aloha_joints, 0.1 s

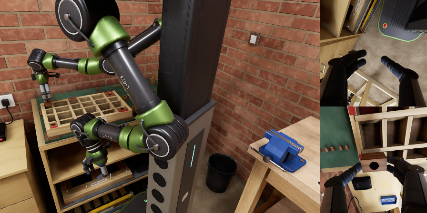R joints -38 46 49 -34 -74 -119, 651 146 973, -1 0 -100, -94 35 1, 51, tips 0 -33 145, 12 35 147, -12 35 147. L joints 9 -48 128 0 -108 0, 134 230 834, 20 3 -98, -97 -15 -21, 32, tips 0 25 145, 12 -24 146, -12 -24 146. Torso joints 703. Base. Camera -417 563 1513, 51 -70 -49, -78 -62 7
[0.149, -0.838, 2.230, 0.000, -1.882, 0.000, 0.26, 0.000, 0.025, 0.145, 0.012, -0.024, 0.146, -0.012, -0.024, 0.146, -0.655, 0.796, 0.854, -0.590, -1.292, -2.072, 0.40, 0.000, -0.033, 0.145, 0.012, 0.035, 0.147, -0.012, 0.035, 0.147, 0.703, 0.000, 0.000, 0.000]

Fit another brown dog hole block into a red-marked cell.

[0.148, -0.839, 2.231, 0.001, -1.882, 0.001, 0.26, 0.000, 0.025, 0.145, 0.012, -0.024, 0.146, -0.012, -0.024, 0.146, -0.658, 0.807, 0.815, -0.593, -1.260, -2.049, 0.28, 0.000, -0.017, 0.141, 0.012, 0.021, 0.144, -0.012, 0.022, 0.145, 0.703, 0.000, 0.000, 0.000]
